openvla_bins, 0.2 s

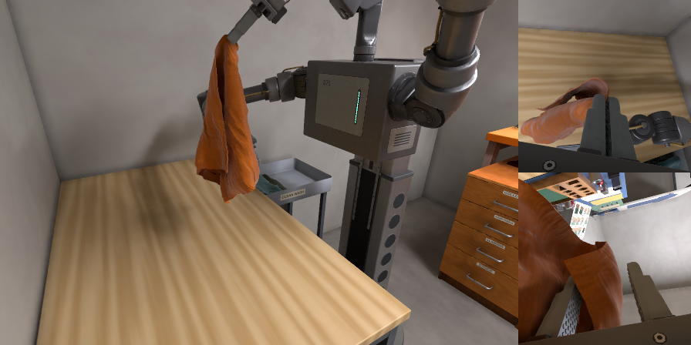R -32 -25 737, 37 52 -77, 93 -14 35, 46. L -54 -291 617, -70 62 35, -13 -59 80, 2. Base. Camera 1320, 0 -92 -39

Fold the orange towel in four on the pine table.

129 133 128 128 128 128 107 128 128 128 128 128 128 1 128 128 128
